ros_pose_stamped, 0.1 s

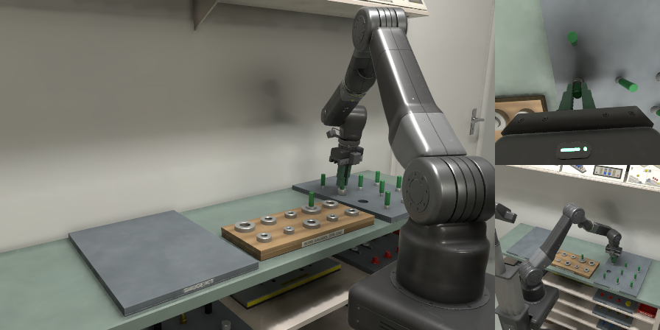R 555 -384 63, 14 -1 -99, -9 -100 0, 14. Base. Camera -213 694 420, 74 -64 -23, -65 -76 0
pose: {position: {x: 0.5545, y: -0.3843, z: 0.0626}, orientation: {x: 0.997, y: -0.047, z: 0.069, w: 0.004}}
gripper: {position: 0.0142}
base: {forward: 0.0000, left: 0.0000, turn_left: 0.000}

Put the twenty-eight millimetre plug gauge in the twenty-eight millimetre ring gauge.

pose: {position: {x: 0.5548, y: -0.3821, z: 0.0866}, orientation: {x: 0.997, y: -0.047, z: 0.069, w: 0.003}}
gripper: {position: 0.0002}
